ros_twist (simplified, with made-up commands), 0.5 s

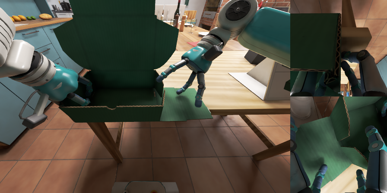R 408 -90 823, -27 59 -76, 91 42 0, 126, tips 0 -93 110, 71 0 124, 0 68 125, -44 0 124. L 382 196 803, 43 -4 -90, -63 70 -34, 17, tips 0 15 121, 16 0 121, 0 -15 121, -15 0 121. Base. Head 0 43. Camera 160 0 1012, 73 0 -68, 0 -100 0

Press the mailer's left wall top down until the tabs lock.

right_twist: {linear: {x: -0.025, y: 0.075, z: -0.006}, angular: {x: 0.03, y: -0.12, z: -0.37}}
right_gripper: {position: 0.126}
right_thumb: {thumb_x: 0.000, thumb_y: -0.009, thumb_z: -0.007}
right_index: {index_x: 0.000, index_y: 0.000, index_z: 0.000}
right_middle: {middle_x: 0.000, middle_y: 0.029, middle_z: -0.015}
right_ring: {ring_x: -0.010, ring_y: 0.000, ring_z: -0.002}
left_twist: {linear: {x: 0.000, y: 0.000, z: 0.000}, angular: {x: 0.00, y: 0.00, z: 0.00}}
left_gripper: {position: 0.020}
left_thumb: {thumb_x: 0.000, thumb_y: 0.000, thumb_z: 0.000}
left_index: {index_x: 0.000, index_y: 0.000, index_z: 0.000}
left_middle: {middle_x: 0.000, middle_y: 0.000, middle_z: 0.000}
left_ring: {ring_x: 0.000, ring_y: 0.000, ring_z: 0.000}
cmd_vel: {linear: {x: 0.000, y: 0.000}, angular: {z: 0.000}}
head: {pan: 0.00, tilt: 0.00}
